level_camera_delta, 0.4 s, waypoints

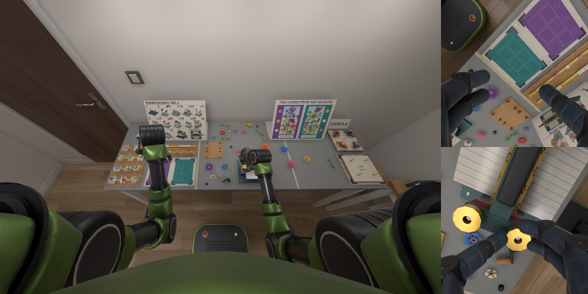R 145 803 379, 1 100 1, 51 0 -86, 15, tips 0 -16 143, 12 13 145, -12 19 146. L -281 627 358, 0 100 0, -66 0 75, 53, tips 0 36 145, 12 -34 146, -12 -35 146. Base. Head 0 57. Camera 940, 0 84 54, 100 0 0

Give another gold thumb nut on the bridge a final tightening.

R496499495500520501485t500528485i500480490m500478490 L500500499500500500501t500500500i500500499m500500500 B500500500
